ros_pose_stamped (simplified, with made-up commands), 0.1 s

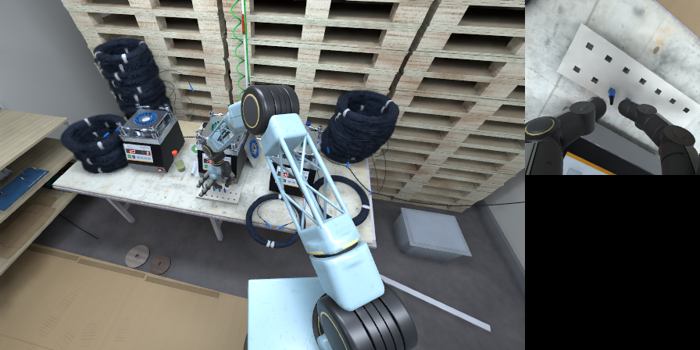R 723 386 86, 0 -1 -100, -30 95 0, 13, tips 0 -20 176, 30 122 160, 0 17 179, -30 124 157. Base. Head -2 50. Camera 18 201 989, 65 -2 -76, -4 -100 0
pose: {position: {x: 0.7229, y: 0.3859, z: 0.0857}, orientation: {x: 0.151, y: -0.989, z: 0.003, w: 0.002}}
gripper: {position: 0.0135}
thumb: {thumb_x: 0.0000, thumb_y: -0.0196, thumb_z: 0.1759}
index: {index_x: 0.0303, index_y: 0.1217, index_z: 0.1597}
middle: {middle_x: 0.0000, middle_y: 0.0172, middle_z: 0.1786}
ring: {ring_x: -0.0303, ring_y: 0.1244, ring_z: 0.1569}
base: {forward: 0.0000, left: 0.0000, turn_left: 0.000}
head: {pan: -0.037, tilt: 0.865}

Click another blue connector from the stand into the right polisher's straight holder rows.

pose: {position: {x: 0.7228, y: 0.3851, z: 0.0697}, orientation: {x: 0.151, y: -0.989, z: 0.002, w: 0.002}}
gripper: {position: 0.0137}
thumb: {thumb_x: 0.0000, thumb_y: -0.0195, thumb_z: 0.1759}
index: {index_x: 0.0303, index_y: 0.1259, index_z: 0.1556}
middle: {middle_x: 0.0000, middle_y: 0.0171, middle_z: 0.1786}
ring: {ring_x: -0.0303, ring_y: 0.1249, ring_z: 0.1564}
base: {forward: 0.0001, left: 0.0000, turn_left: 0.000}
